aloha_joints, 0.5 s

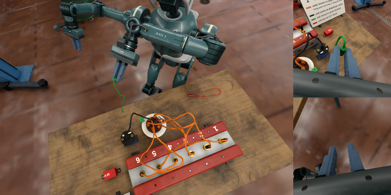R joints 68 91 -35 107 94 -99 17, 388 -471 1099, 38 1 -92, 0 -100 -1, 23. L joints 126 10 -88 90 71 -87 79, 525 -35 1238, 83 -2 -56, -3 -100 0, 10. Torso joints 347. Base. Camera 731 259 1711, -35 -26 -90, -48 87 -7
[2.201, 0.170, -1.541, 1.564, 1.231, -1.515, 1.376, 0.10, 1.186, 1.590, -0.618, 1.872, 1.644, -1.734, 0.302, 0.21, 0.347, 0.000, 0.000, 0.000]

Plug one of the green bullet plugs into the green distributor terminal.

[2.201, 0.170, -1.541, 1.564, 1.231, -1.515, 1.376, 0.00, 1.186, 1.590, -0.618, 1.872, 1.644, -1.734, 0.302, 0.21, 0.347, 0.000, 0.000, 0.000]
